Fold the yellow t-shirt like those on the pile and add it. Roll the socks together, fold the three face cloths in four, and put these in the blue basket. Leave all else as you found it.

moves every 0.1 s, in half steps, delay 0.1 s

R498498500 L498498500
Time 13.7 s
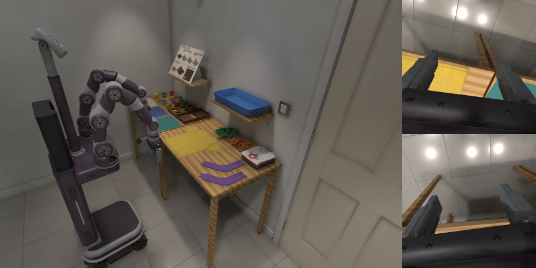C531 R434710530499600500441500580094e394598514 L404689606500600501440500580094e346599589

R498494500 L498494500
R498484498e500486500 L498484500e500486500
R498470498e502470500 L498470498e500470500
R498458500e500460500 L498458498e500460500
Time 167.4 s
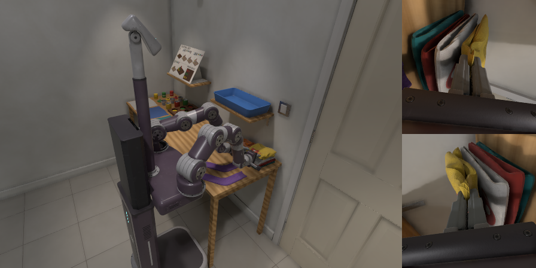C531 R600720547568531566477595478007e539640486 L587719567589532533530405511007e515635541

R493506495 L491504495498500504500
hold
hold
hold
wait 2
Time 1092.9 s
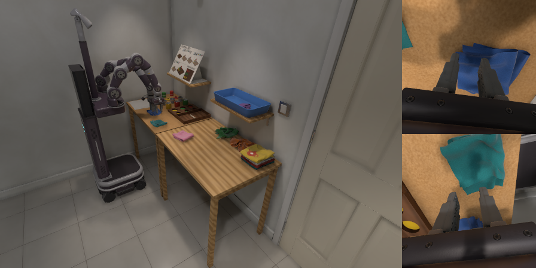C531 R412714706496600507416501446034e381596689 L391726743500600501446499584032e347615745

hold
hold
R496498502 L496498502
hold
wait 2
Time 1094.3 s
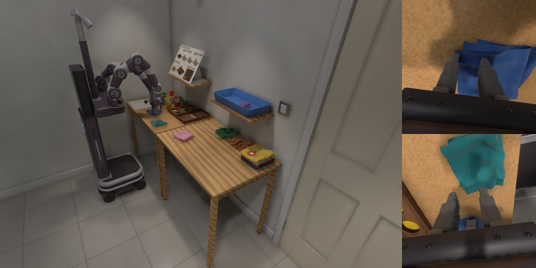C531 R412714706497600506416501446034e381596690 L395735746497600504446495584032e352624745

L498508500
hold
hold
hold
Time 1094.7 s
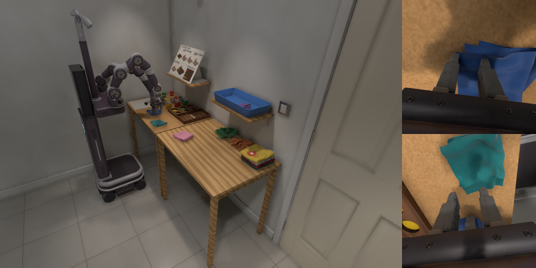C531 R412714706497600506416500446034e381596690 L395738746497600505446494584032e353627745

hold
L498502502
L498504502
L498504500
L498502500
L496502500
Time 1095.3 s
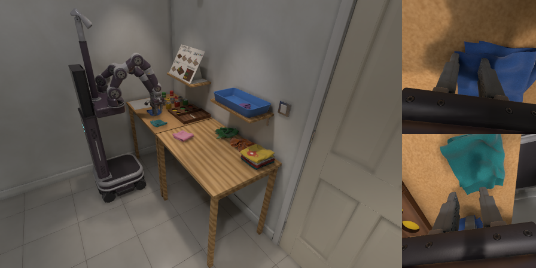C531 R412714706496600506416500446034e381596690 L395738746497600505446494584032e353627745

L498504500
hold
L498504498500500500497
hold
L498502498500500500497
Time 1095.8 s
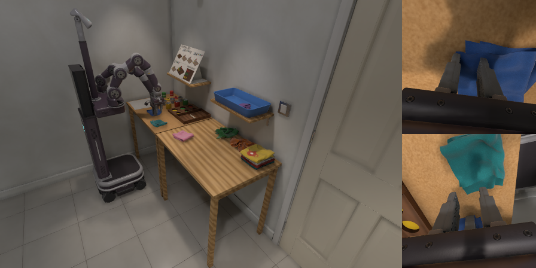C531 R411714706497600506416501446034e381596690 L395739746497600505446494584029e353627745

hold
L498504498500500500497
L500504496
L500502496500500500497
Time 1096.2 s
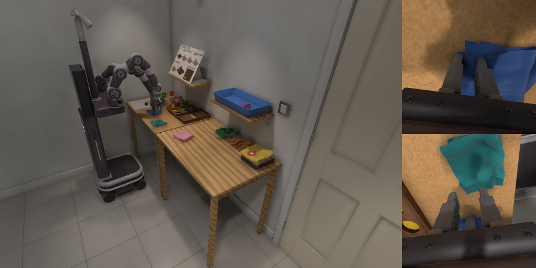C531 R411714706497600506416501446034e381596690 L395739745497600505446494584023e353628745

hold
L498504498500500500497
L500504496
L500504496500500500497
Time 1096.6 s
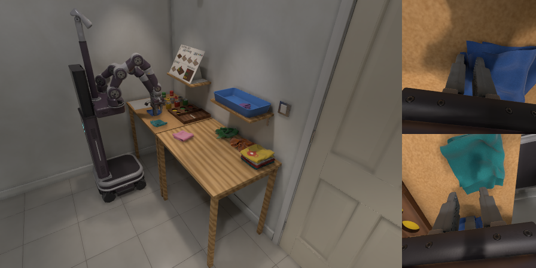C531 R411714706497600506416501446034e381596690 L396739745497600505446494584017e353628745

hold
L498502498500500500497
L500502496
L500504496500500500497
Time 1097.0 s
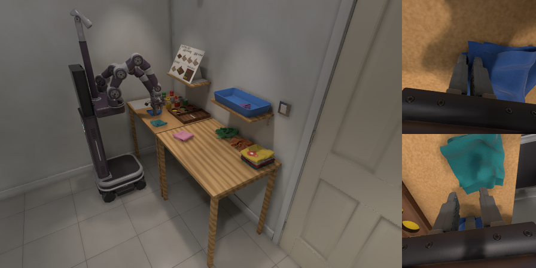C531 R412714706497600506416500446034e381596690 L396739744497600505446494584011e354628744

L500504496
L500504496498500500495
hold
L498502498
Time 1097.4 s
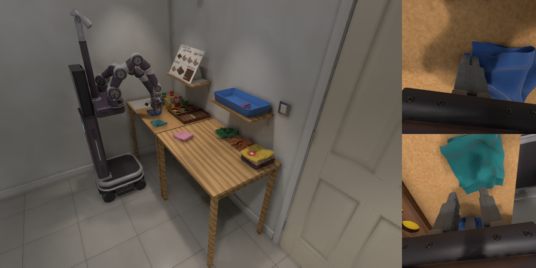C531 R411714706497600506416501446034e381596690 L397739744497600505446494584002e354628744

hold
L498504498
hold
hold
L498502498
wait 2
L498492500
L496486500498500498500
L492474505496500496500
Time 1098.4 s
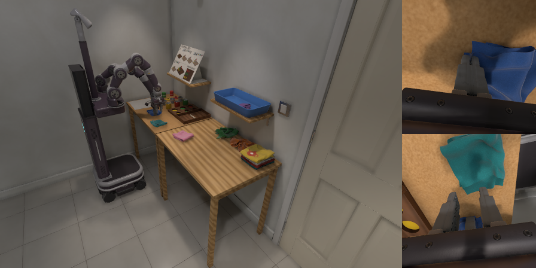C531 R412714706496600506416500446034e381596690 L397738744497600505446494584002e354628744

L491464511496502496500
L490460517496500496500
L488466523496500498500
L490476521496500498500
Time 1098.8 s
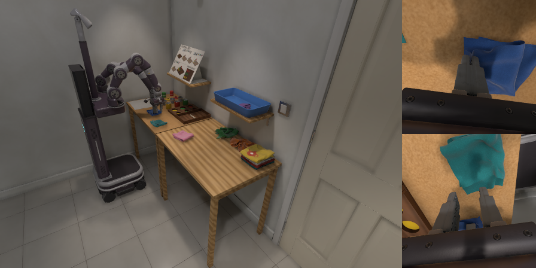C531 R411714706496600506416500446034e381596690 L395731746500600502446498584002e351621746

L491484515
hold
L496496502
hold
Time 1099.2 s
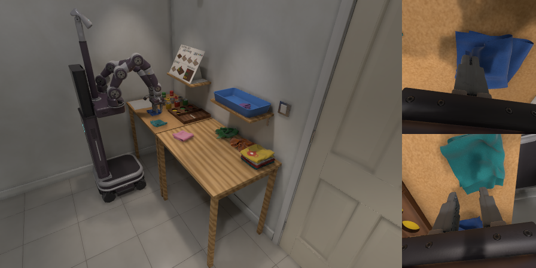C531 R412714706496600506416500446034e381596690 L394728749500600500446500584002e349618749

hold
R493500511 L495492509
R486502521498500500500 L488484521498500498500
R476504539 L482474538496500498500
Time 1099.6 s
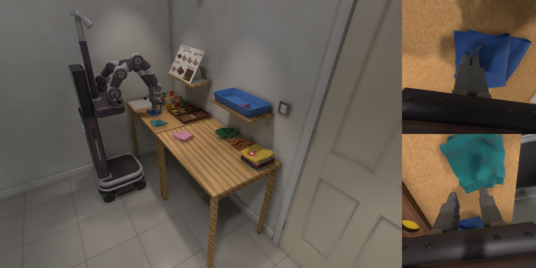C531 R411714708496600506416500446034e381596690 L393727750501600500446500584002e348617749

R469508551 L477466549496500498500
R465512556498500498500 L475470551496500498500
R467516556 L477478549496500498500
R467520554 L480486546494500497500
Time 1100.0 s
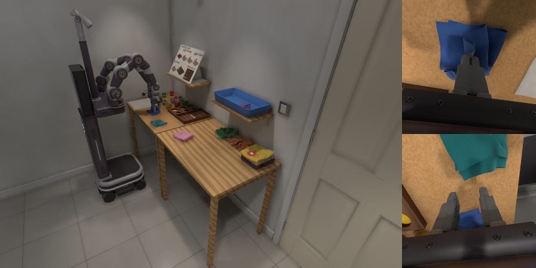C531 R405717718497600504416500446034e378598697 L389721760502600496447505584002e344611756

R467522554 L482494542494500497500
R469526553502502502500 L484496540496500496500
R471528551 L484498538496500496500
R469534549502500502500 L485496536496500496500
